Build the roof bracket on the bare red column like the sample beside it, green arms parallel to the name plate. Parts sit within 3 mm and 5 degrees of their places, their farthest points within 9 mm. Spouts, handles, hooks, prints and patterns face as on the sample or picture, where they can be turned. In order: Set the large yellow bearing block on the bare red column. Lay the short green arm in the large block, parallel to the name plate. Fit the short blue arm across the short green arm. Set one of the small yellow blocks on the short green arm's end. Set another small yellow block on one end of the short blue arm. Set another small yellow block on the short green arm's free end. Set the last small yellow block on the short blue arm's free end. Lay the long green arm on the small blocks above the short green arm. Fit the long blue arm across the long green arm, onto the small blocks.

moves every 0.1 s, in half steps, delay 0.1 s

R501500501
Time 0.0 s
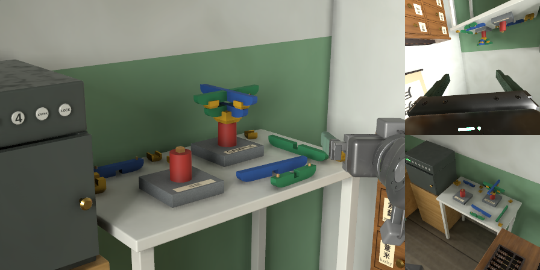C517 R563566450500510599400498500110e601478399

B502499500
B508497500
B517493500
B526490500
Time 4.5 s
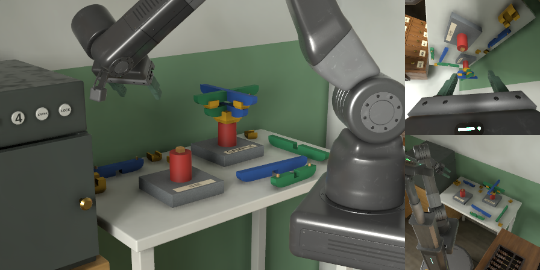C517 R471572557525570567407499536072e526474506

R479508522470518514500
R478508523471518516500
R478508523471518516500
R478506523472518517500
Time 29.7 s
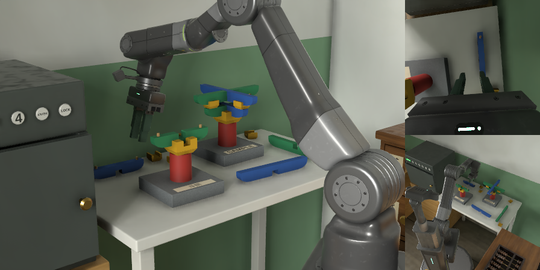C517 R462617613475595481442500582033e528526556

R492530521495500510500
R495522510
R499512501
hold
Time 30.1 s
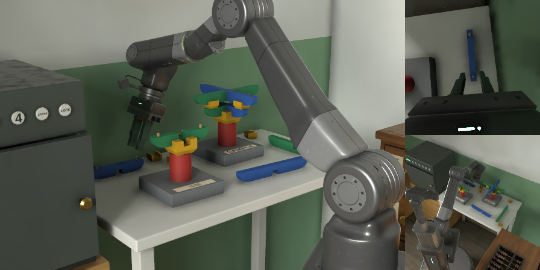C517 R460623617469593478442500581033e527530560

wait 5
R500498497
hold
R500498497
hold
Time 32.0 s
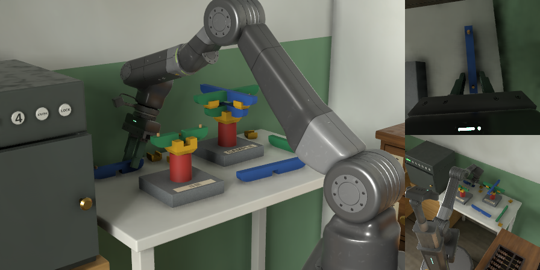C517 R457633615469593478442500581033e523534561

R501498499499500499467
hold
hold
hold
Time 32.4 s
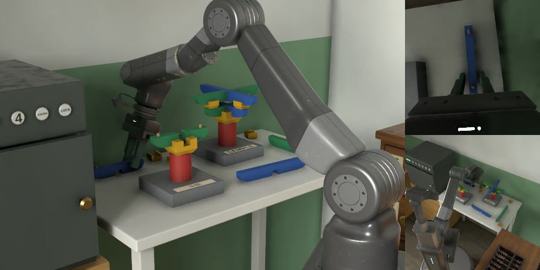C517 R457633615470593478442501581033e523534561

hold
hold
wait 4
R502488493
R502474487501502501500
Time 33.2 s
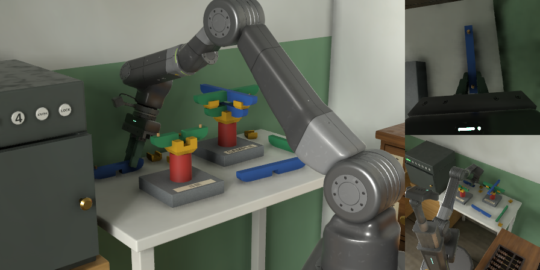C517 R457633614470593478442501581017e523533561

R503458476501510501500
R503448468500518500500
R506444465500526500500
R506448465500532500500
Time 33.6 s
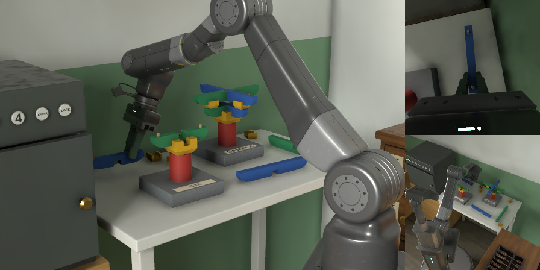C517 R458621608466593483456500590017e528525553

R509450465500536500500
R512450465500536500500
R513450464500536500500
R516454464500536500500
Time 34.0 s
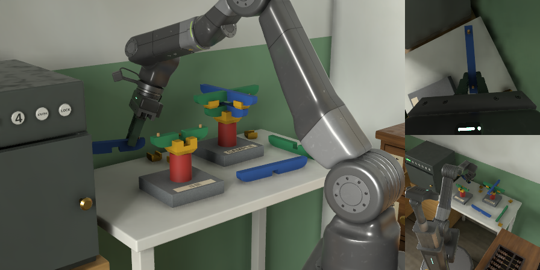C517 R460612601463593492479500598017e535515542

R519454464500538500500
R522454464500538500500
R524456464500536500500
R527460464500536500500
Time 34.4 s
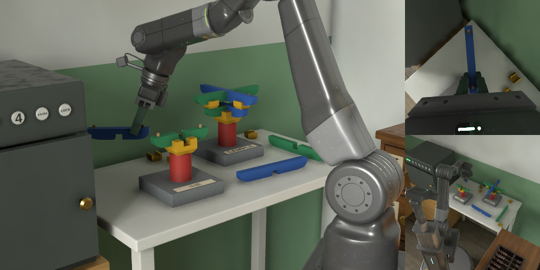C517 R464603594463593503507500600017e544508532

R530460465499536499500
R531462466500538500500
R534464466500538500500
R538466465500536500500
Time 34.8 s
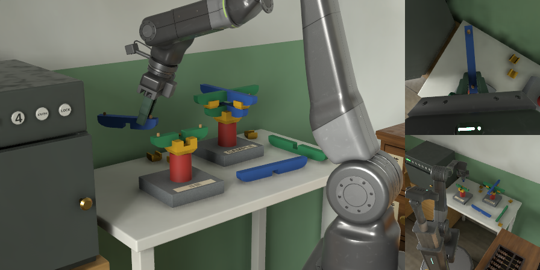C517 R471595586465593513534500594017e554502522

R543470464500536500500
R547476465500538500500
R548480467500538500500
R550484468500538500500
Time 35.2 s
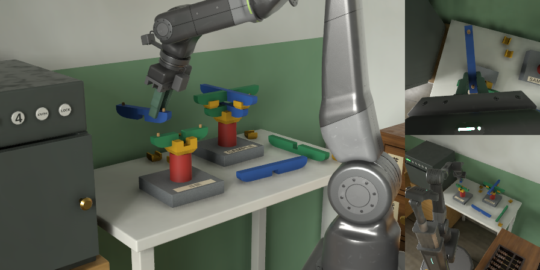C517 R482589578471593524562500578017e565499513

R552492469500536500500
R554498470500536500500
R555508471499532499500
R551518473499524499500
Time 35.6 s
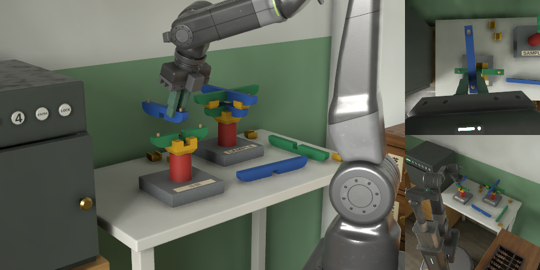C517 R494590572478593530580500561017e575498508

R535522482500514500500
R519522491500506500500
R509514495
hold
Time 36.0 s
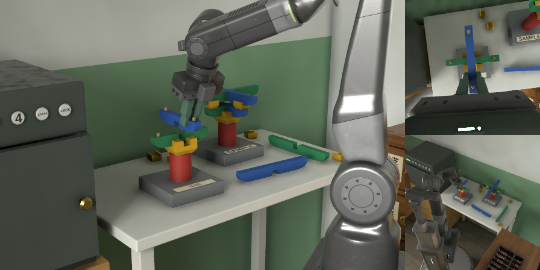C517 R497593570479593531582499557017e578497507

hold
hold
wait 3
R500500503
hold
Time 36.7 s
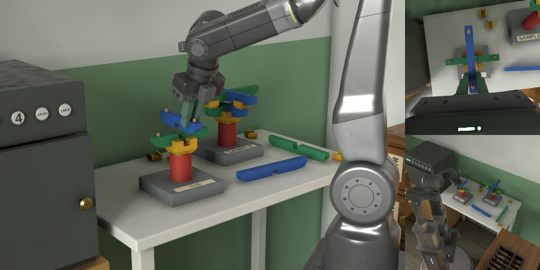C517 R497593570479593531582499557017e578497507

hold
R500500500
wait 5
R501506501501500501500
R501514501501498501500
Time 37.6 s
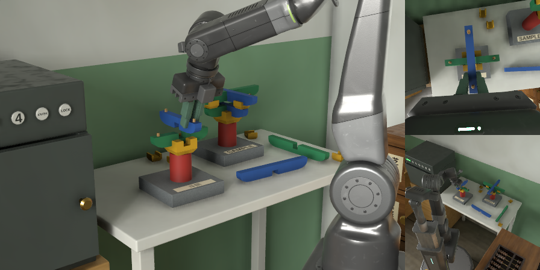C517 R497595571479593531582500557017e577498507

R501518501
R501520501
R501522499499500501500
R501522499
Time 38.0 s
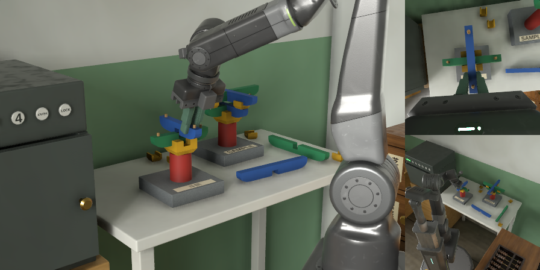C517 R497598571478592531582500558017e576498507

R501524499
R501524499
R501524499
R501522499
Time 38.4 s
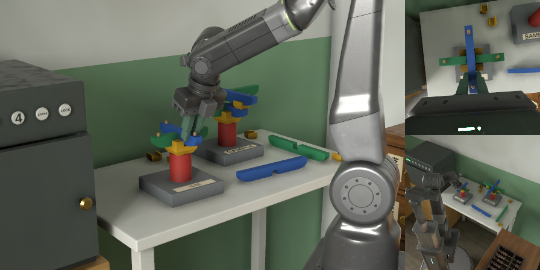C517 R497603571477592531582501558017e573498509

hold
hold
R500510500
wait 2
R500504500
R500500500499500499516
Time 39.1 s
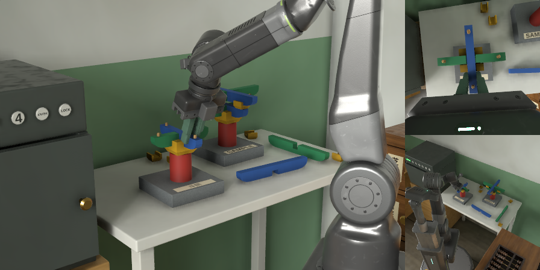C517 R497603571477592531582501558017e573498509

hold
hold
hold
hold
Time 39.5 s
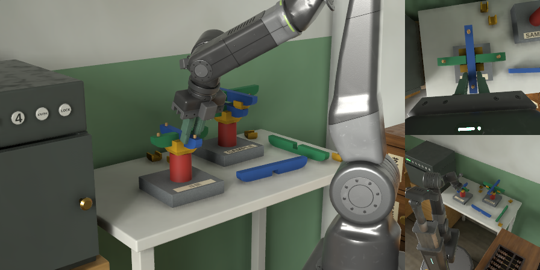C517 R497603571478593531582500558033e573498509

hold
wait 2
R503488497
R503474497
R501460507500508500500
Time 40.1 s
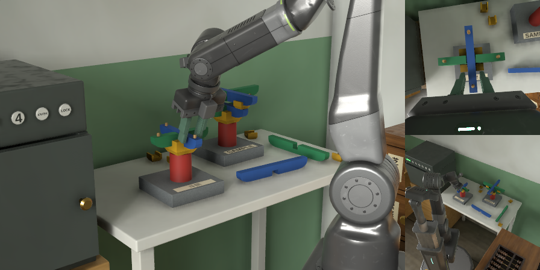C517 R498601570478593531582500558033e575498508

R498452521500516500513
R493458536500526500500
R488468549500534500500
R485482554500536500500
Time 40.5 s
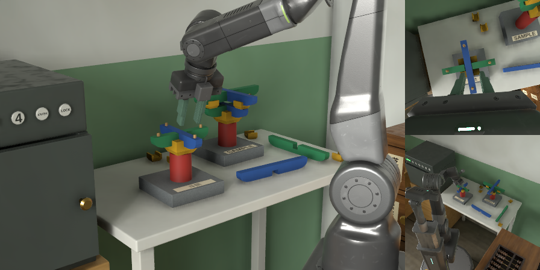C517 R496592578484593534591500542046e573498509

R485490557500536500500
R485496554500536500500
R485502554500536500500
R485508554500536500500
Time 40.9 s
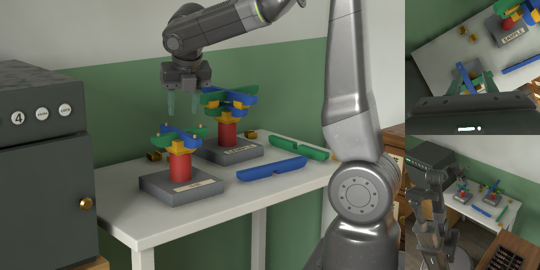C517 R493591590494593537599501516046e562500516

R485512554500536500500
R485516552503536500500
R485520549503536500500
R486524547500536500500
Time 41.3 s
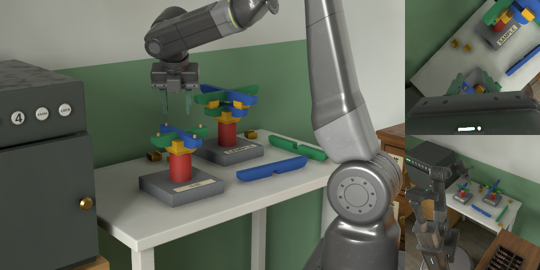C517 R489595601504593537599500488046e550504524

R486526547500536500500
R487530545500536500500
R488532540500536500500
R490534539501536501500
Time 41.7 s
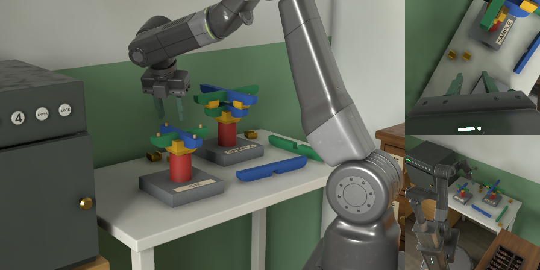C517 R486601612514593534592500461046e538510533

R488536538501536501500
R490540536500536500500
R493542534500536500500
R496544531500536500500
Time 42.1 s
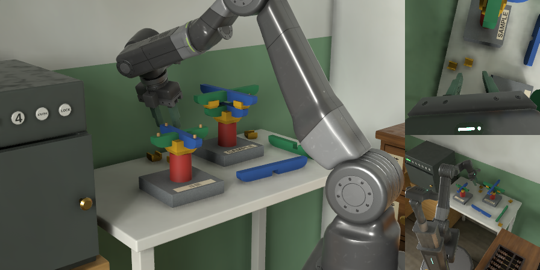C517 R483610620523593529578500437046e529519543

R497546527500536500500
R500550524501530499500
R503550521503522500500
R508540515501514501500
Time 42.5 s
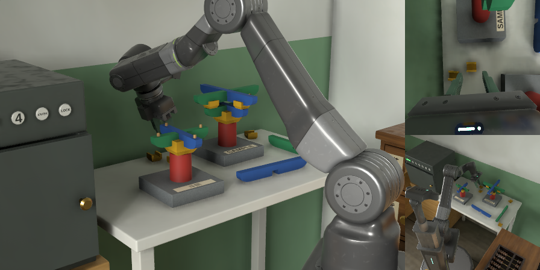C517 R483621626529593523562500421046e522528550

R507528507
R504514502
hold
hold
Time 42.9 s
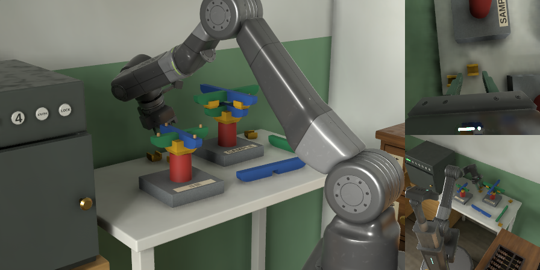C517 R484625627530593523560501420046e521529552

hold
R501498499
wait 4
R503496497
hold
hold
hold
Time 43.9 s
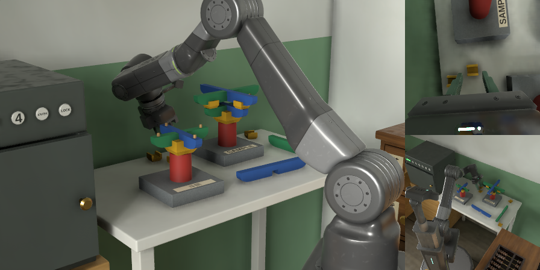C517 R484625627530593523560501420046e521529552

R504510502
R507522505
R511534506
R514540509500500500500
